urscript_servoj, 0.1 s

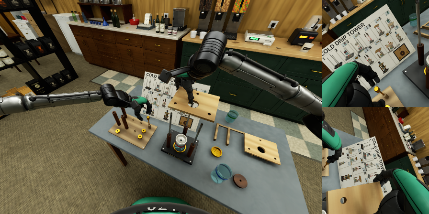R joints 73 42 -63 122 48 -95 44, 462 -95 1101, 7 -21 -97, 94 33 0, 77, tips 16 2 125, 24 94 126, 5 94 126, -11 42 56, -22 42 51. L joints 87 52 -104 107 68 -35 34, 481 82 942, -7 -15 -99, -83 56 -3, 36, tips 15 -21 124, 24 -73 125, 6 -72 125, -10 -40 66, -21 -40 59. Torso joints 332. Base. Head 0 43. Camera 103 1 1390, 70 0 -72, 0 -100 0
servoj([1.2797, 0.7314, -1.0954, 2.1302, 0.8356, -1.6575, 0.7707]) # right
rq_move(52) # right
set_thumb([0.016, 0.002, 0.125]) # right
set_index([0.024, 0.094, 0.126]) # right
set_middle([0.005, 0.094, 0.126]) # right
set_ring([-0.011, 0.042, 0.056]) # right
set_little([-0.022, 0.042, 0.051]) # right
servoj([1.5165, 0.8989, -1.8163, 1.8748, 1.1934, -0.6121, 0.5960]) # left
rq_move(159) # left
set_thumb([0.015, -0.021, 0.124]) # left
set_index([0.024, -0.073, 0.125]) # left
set_middle([0.006, -0.072, 0.125]) # left
set_ring([-0.010, -0.040, 0.066]) # left
set_little([-0.021, -0.040, 0.059]) # left
set_torso([0.332])
set_base([0.000, 0.000, 0.0000])
set_head([0.0015, 0.7516])

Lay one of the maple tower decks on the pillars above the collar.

servoj([1.2269, 0.7225, -1.1395, 2.1373, 0.7646, -1.6214, 0.8011]) # right
rq_move(91) # right
set_thumb([0.015, 0.020, 0.126]) # right
set_index([0.022, 0.084, 0.126]) # right
set_middle([0.007, 0.085, 0.125]) # right
set_little([-0.021, 0.041, 0.052]) # right
servoj([1.5163, 0.8990, -1.8161, 1.8757, 1.1924, -0.6122, 0.5974]) # left
set_thumb([0.015, -0.022, 0.124]) # left
set_ring([-0.010, -0.040, 0.065]) # left
set_base([0.000, 0.000, -0.0001])
set_head([-0.0014, 0.7499])
